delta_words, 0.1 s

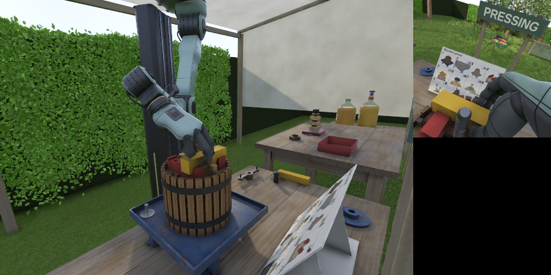R -30 201 551, 23 95 23, 71 0 -70, 45, tips 20 24 148, 31 88 150, 8 89 150, -13 49 73. Base. Camera 519, -1 26 97, 100 3 0

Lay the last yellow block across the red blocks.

R up 18 close 1t500501500i500500500m500500500r500499506 B500500500
